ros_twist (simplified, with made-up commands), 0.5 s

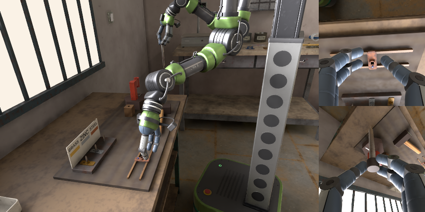R 469 42 1124, 13 37 -92, -92 40 2, 13, tips 0 -15 146, 12 15 146, -12 14 146. L 211 610 861, 10 3 -99, -15 99 2, 29, tips 0 24 146, 12 -23 147, -12 -23 147. Base. Camera -143 1094 1300, 48 -77 -42, -86 -51 -6

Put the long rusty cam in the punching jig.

right_twist: {linear: {x: 0.000, y: 0.000, z: 0.000}, angular: {x: 0.00, y: 0.00, z: 0.00}}
right_gripper: {position: 0.000}
right_thumb: {thumb_x: 0.000, thumb_y: 0.000, thumb_z: 0.000}
right_index: {index_x: 0.000, index_y: 0.000, index_z: 0.000}
right_middle: {middle_x: 0.000, middle_y: 0.000, middle_z: 0.000}
left_twist: {linear: {x: 0.001, y: 0.002, z: -0.044}, angular: {x: 0.00, y: 0.00, z: 0.04}}
left_gripper: {position: 0.030}
left_thumb: {thumb_x: 0.000, thumb_y: 0.000, thumb_z: 0.000}
left_index: {index_x: 0.000, index_y: 0.000, index_z: 0.000}
left_middle: {middle_x: 0.000, middle_y: 0.000, middle_z: 0.000}
cmd_vel: {linear: {x: 0.000, y: 0.000}, angular: {z: 0.000}}
